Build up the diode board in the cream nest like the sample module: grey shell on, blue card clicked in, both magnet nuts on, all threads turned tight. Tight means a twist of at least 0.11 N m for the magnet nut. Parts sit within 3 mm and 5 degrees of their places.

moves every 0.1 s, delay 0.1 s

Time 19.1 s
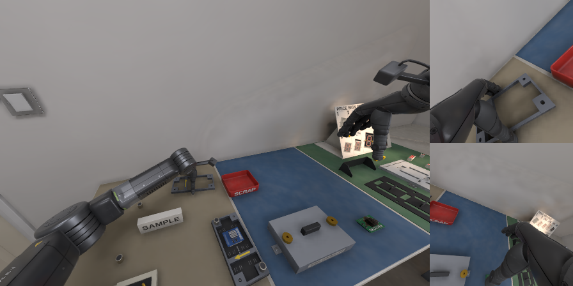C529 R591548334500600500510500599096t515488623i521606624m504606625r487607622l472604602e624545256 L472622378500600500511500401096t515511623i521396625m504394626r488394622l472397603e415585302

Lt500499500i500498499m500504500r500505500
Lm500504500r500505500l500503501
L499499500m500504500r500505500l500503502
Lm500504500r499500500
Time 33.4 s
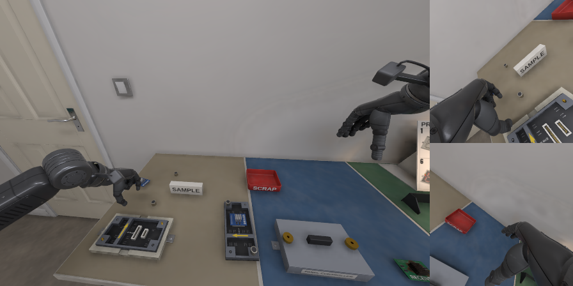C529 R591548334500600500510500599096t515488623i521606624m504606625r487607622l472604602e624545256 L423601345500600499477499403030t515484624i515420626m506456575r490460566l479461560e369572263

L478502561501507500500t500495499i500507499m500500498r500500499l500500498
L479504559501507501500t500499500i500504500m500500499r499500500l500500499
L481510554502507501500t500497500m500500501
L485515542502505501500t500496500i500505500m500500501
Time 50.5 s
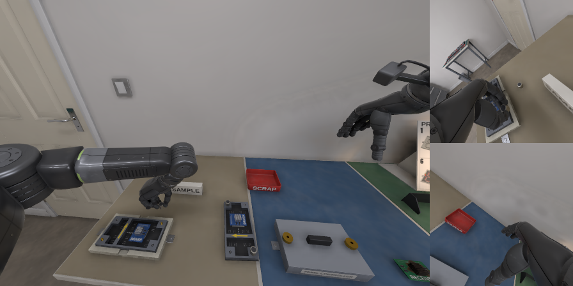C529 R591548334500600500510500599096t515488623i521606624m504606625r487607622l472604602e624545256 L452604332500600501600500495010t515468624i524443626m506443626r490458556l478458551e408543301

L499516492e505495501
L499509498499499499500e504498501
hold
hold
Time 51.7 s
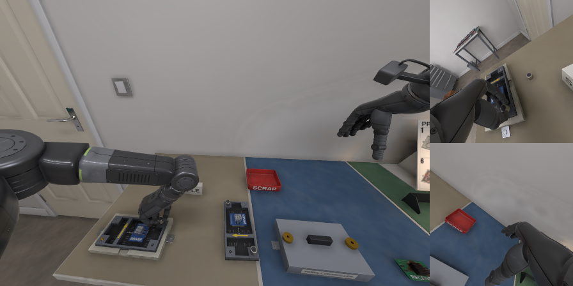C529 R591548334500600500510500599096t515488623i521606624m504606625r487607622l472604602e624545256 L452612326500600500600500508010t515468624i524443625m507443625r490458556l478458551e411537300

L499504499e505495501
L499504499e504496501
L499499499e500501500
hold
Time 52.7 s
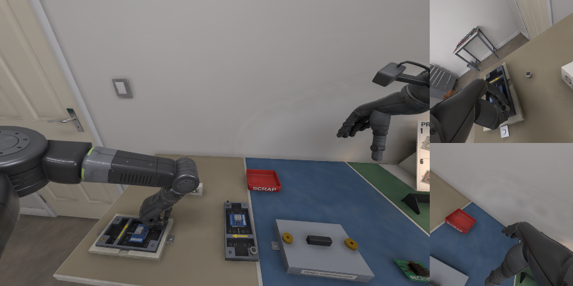C529 R591548334500600500510500599096t515488623i521606624m504606625r487607622l472604602e624545256 L452613326500600500600500508010t516468624i524443626m507443625r490458556l478458551e412536301

L498499498501514500500t501484495
L498499498500529500500
L498499499500543501500
L498500500500552501500e476492485
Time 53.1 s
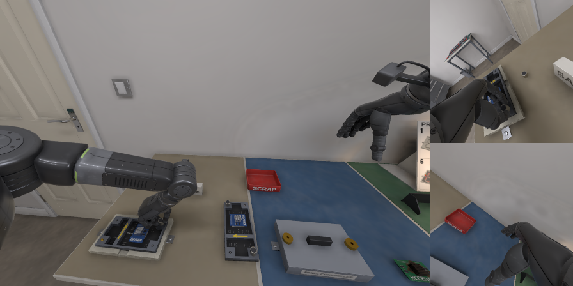C529 R591548334500600500510500599096t515488623i521606624m504606625r487607622l472604602e624545256 L452614326500600500599500489009t517468624i524442625m506444624r490457556l478458551e410535299

L498500500500557500500
L499500500500558500500
L500500500500558500500e450514469
L501500500500558500500e447525464
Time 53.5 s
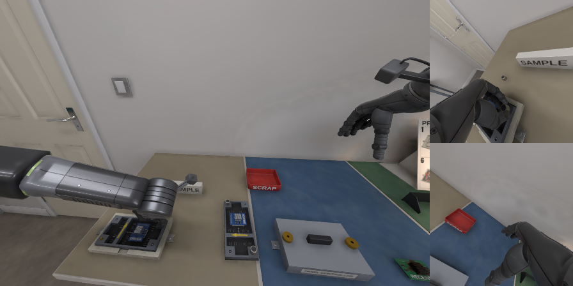C529 R591547334500600500510500599096t515488623i521606624m504606625r487607622l472604602e624544256 L452613326500600500565500424009t517468624i524442625m506444624r490457556l478458551e398533292

L501500500500558500500
L500500499501558500500t498484494i498508497
L500500498501552500500
L500500498501546500500
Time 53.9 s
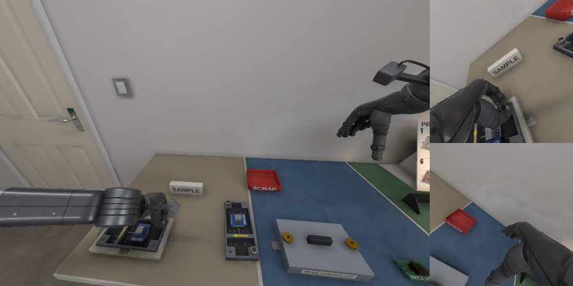C529 R591548334500600500510500599096t515488623i521606624m504606625r487607622l472604602e624545256 L453614327499600499491499400009t517467624i524442625m506444624r490457556l478458551e379542277

L500500498500542499500
L499499498500538499500
L499499498500536499500
Re499500500 L499500499500535500500t499486496e498512500
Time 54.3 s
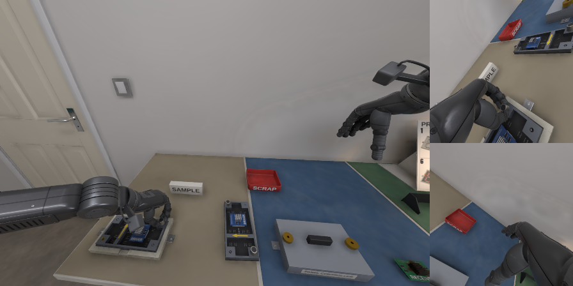C529 R591548334500600500510500599096t515488623i521606624m504606625r487607622l472604602e624545256 L453613327499600500437500423009t516467624i524442625m506443625r490457556l478458551e372545268

L499500499500535500500
Re500499500 L499500499500538500500e503521510
L500500499500541500500e507522516
L500500499499547500500
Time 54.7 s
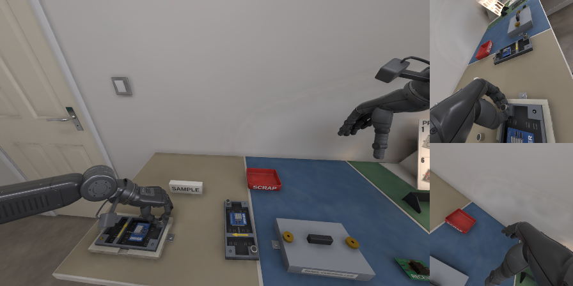C529 R591547334500600500510500599096t515488623i521606624m504606625r487607622l472604602e624544256 L452613326499600500407499462009t516467624i524442625m506443625r490457556l478458551e372549269

L500500499499553500500
Re499504503 L500500499500557500500e515505522
L500500499500558500500
L500500499500558500500e538498539
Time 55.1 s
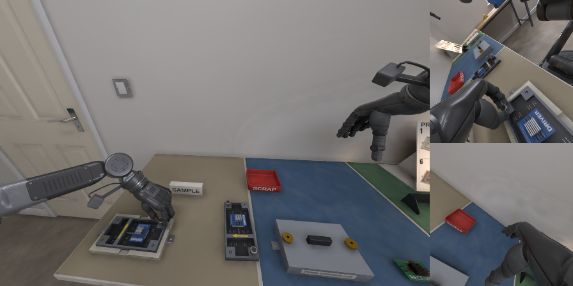C529 R591548334500600500510500599096t515488623i521606624m504606625r487607622l472604602e624545256 L453614327500600501405500531009t515467624i523442625m506443625r490457556l478458551e380556281

L500500499499558501500
L500500499500557501500e540494532
L500500498500557501500
L499500499500558501500e536492522
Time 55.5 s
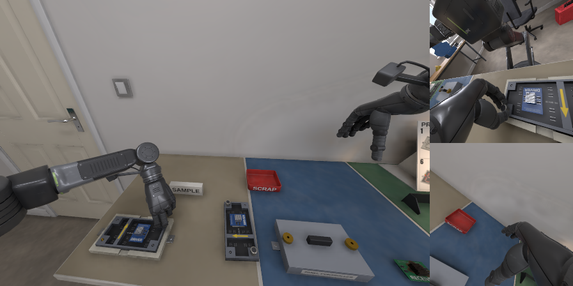C529 R591548334500600500510500599096t515488623i521606624m504606625r487607622l472604602e624545256 L453614326500600500456500590009t515468624i523443625m506444624r490457556l478458551e394555295

L499500499500558501500e533486517
L499500499501553501500e527481512
L499500499501545500500e522479508
L499499499500532500500
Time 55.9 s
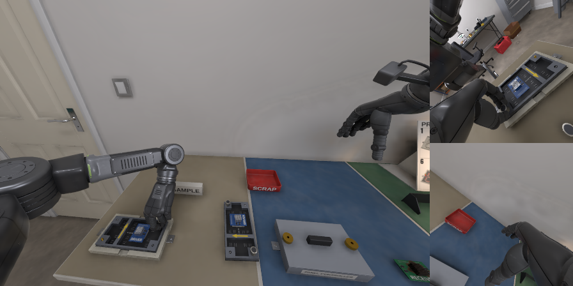C529 R591548334500600500510500599096t515488623i521606624m504606625r487607622l472604602e624545256 L453614326500600500533500595009t515468624i523443625m506444624r490457556l478458551e407550302

L499499499500516501500
Lt499483495m499508497
hold
hold
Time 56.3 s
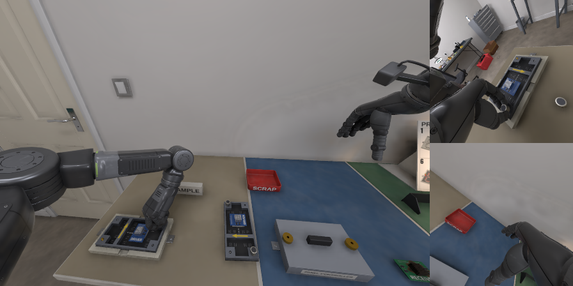C529 R591548334500600500510500599096t515488623i521606624m504606625r487607622l472604602e624545256 L453614326500600499558501581009t515468624i523443625m506444624r490457556l478458551e410547303

L499500499502500499500t499492498i499504499m500504498
Lt501500500i500500501m501500500
Lt500501500i500499500m501499500
L499500499501497500500t500501500i500498500m500498500
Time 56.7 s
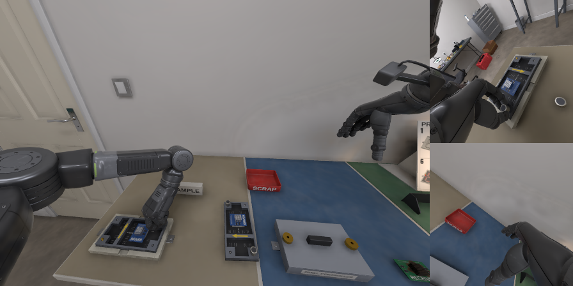C529 R591548334500600500510500599096t515488623i521606624m504606625r487607622l472604602e624545256 L452614326500600500558500581011t515469625i523442626m506444625r490457556l478458551e410547302

L499500499501485500500t500501499i500498499m500498499e497501499
L499500499500471500500t500502499i500497499m500497499
L499499500500457500500t500503500i500497500m500497500e487502494
L499499500500448499500t500502500
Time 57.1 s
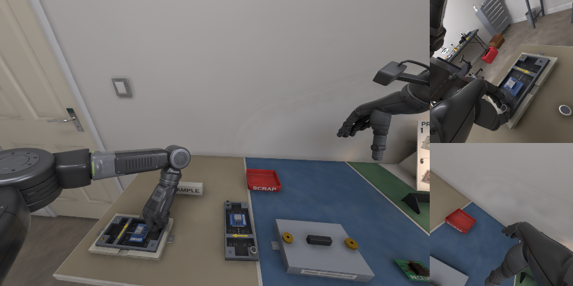C529 R591548334500600500510500599096t515488623i521606624m504606625r487607622l472604602e624545256 L453614326500600501541499591015t516471624i523440625m506441624r490457556l478458551e408547302

L499499500501443499500t499500500i500498500m500497500r500501502l500501502e470505484
L498499499500442499500t500498500m500497501r500502504l500501503e465504479
L499499499500443499500m500497501r500502507l501502506
L499499499500443499500t500499500i500499501l501501504e462500470
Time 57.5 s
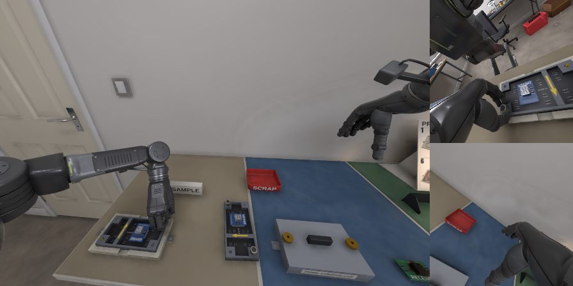C529 R591547334500600500510500599096t515488623i521606624m504606625r487607622l472604602e624545256 L453614326500600501467499594020t515472624i523437625m506438624r490458558l478459553e398548296

L499499499501443499500r500500503l500500503
L499498499501443499500r500500502l500500502
L499499498501443499500r500500502e466497461
L500499499500444499500
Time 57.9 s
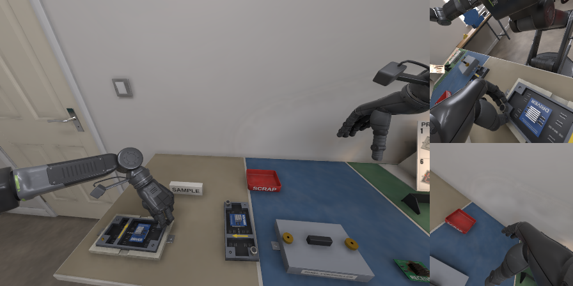C529 R591548334500600500510500599096t515488623i521606624m504606625r487607622l472604602e624545256 L452614326499600501409499542020t515471624i523436626m506436625r490459564l478460557e383549283

L501498499501450498500l501500501
Re500499501 L501499499501456498500r500501501e486493476
L500499499500460499500
L500499498499462500500e494494488
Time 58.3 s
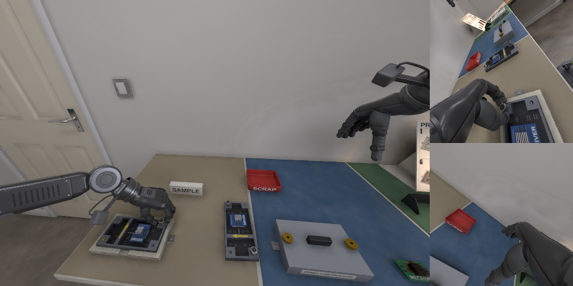C529 R591548334500600500510500599096t515488623i521606624m504606625r487607622l472604602e624545256 L453614327500600501404500473020t515471624i523436626m506436625r490459565l479460559e374547271

L501499498500464500500e495505493
L501499499500465499500l500501501e495513497
L500498500500463499500
L499498500500459500500
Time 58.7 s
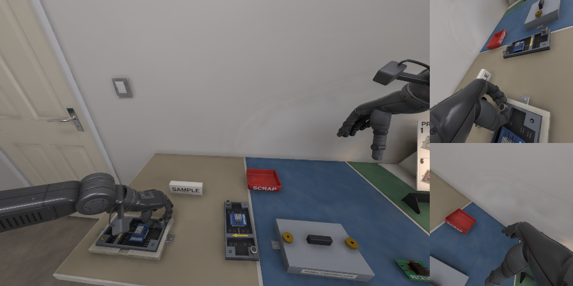C529 R591548334500600500510500599096t515488623i521606624m504606625r487607622l472604602e624545256 L453614326500600500429500430020t515471624i523436626m506436625r490460566l479461559e371547267

L500498500501456500500
L501499500501451499500e517515529
L501499501500446499500
L500500500500442499500e537502547
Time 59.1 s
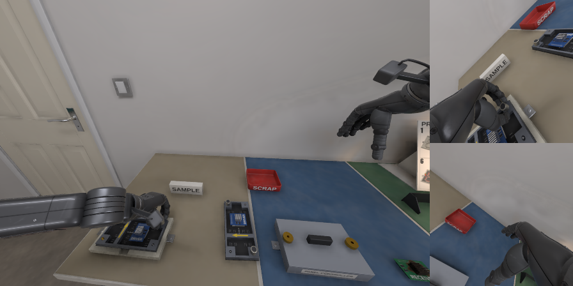C529 R591547334500600500510500599096t515488623i521606624m504606625r487607622l472604602e624545256 L453613326500600501481501402020t515471624i523436626m506436625r490460566l478461560e375549274

L500498500500442500500e547489548
L500499499500441500500e549490544
L500500499499442500500e548490537
L500499499499442500500e548476529
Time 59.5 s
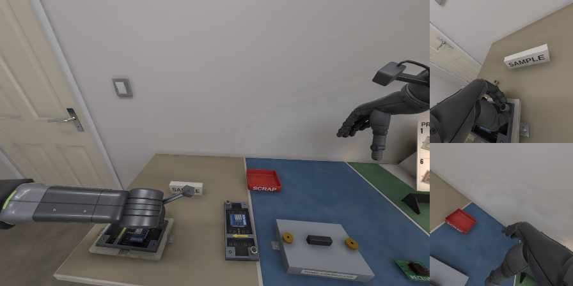C529 R591548334500600500510500599096t515488623i521606624m504606625r487607622l472604602e624545256 L453614326501600501557500418020t515471624i523436626m506436625r490460566l478461560e390549291

L499499499499442500500e548466521
L499498499499447500500e539473514
L499498499499456500500e528484509
L499499499499471500500
